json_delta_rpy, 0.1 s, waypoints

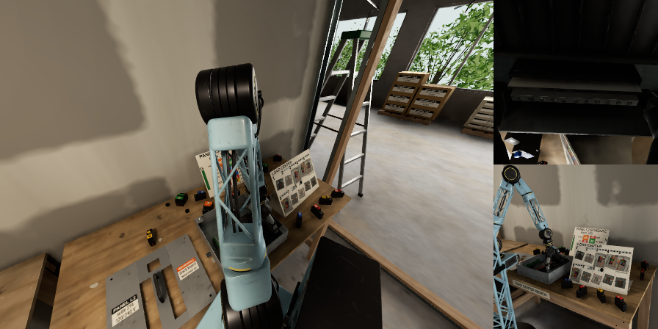R 219 -420 69, -9 -25 -96, 93 -36 1, 149, tips 0 -88 176, 30 126 156, 0 84 178, -30 126 156. Base. Camera -13 128 836, 44 -70 -56, -84 -54 0

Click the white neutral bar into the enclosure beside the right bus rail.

{"arm": {"position": {"x": 0.3, "y": 1.3, "z": 2.9}, "rotation": {"roll": -0.2, "pitch": 0.1, "yaw": -0.5}, "grip": 1.00, "thumb": {"thumb_x": 0.0, "thumb_y": -5.0, "thumb_z": 0.0}, "index": {"index_x": 0.0, "index_y": -1.0, "index_z": 1.0}, "middle": {"middle_x": 0.0, "middle_y": 6.0, "middle_z": 0.0}, "ring": {"ring_x": 0.0, "ring_y": -1.0, "ring_z": 0.0}}, "base": {"forward": 0.2, "left": 0.0, "turn_left": 0.0}}
